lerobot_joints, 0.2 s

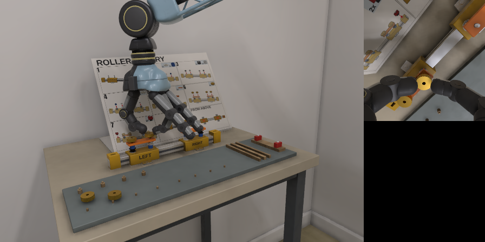R joints 53 77 60 66 -63 70 -164, 824 -372 71, -1 1 -100, -98 21 1, 18, tips 0 -22 158, 30 125 157, 0 19 160, -30 125 157. Torso joints 620. Camera 618 261 272, 18 -95 -26, -98 -17 -5
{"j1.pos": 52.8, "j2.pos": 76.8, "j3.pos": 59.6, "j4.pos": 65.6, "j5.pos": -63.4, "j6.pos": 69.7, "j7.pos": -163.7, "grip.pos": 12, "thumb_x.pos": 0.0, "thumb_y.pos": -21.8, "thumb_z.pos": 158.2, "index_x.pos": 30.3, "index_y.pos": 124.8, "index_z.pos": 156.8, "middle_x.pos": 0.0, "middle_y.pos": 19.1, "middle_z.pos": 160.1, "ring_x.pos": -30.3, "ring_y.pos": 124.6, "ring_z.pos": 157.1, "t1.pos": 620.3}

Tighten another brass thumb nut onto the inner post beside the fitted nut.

{"j1.pos": 52.2, "j2.pos": 75.6, "j3.pos": 57.1, "j4.pos": 65.8, "j5.pos": -60.9, "j6.pos": 68.2, "j7.pos": -154.6, "grip.pos": 1, "thumb_x.pos": 0.0, "thumb_y.pos": -19.3, "thumb_z.pos": 158.2, "index_x.pos": 30.3, "index_y.pos": 124.8, "index_z.pos": 157.1, "middle_x.pos": 0.0, "middle_y.pos": 16.8, "middle_z.pos": 160.0, "ring_x.pos": -30.3, "ring_y.pos": 124.5, "ring_z.pos": 157.2, "t1.pos": 620.4}
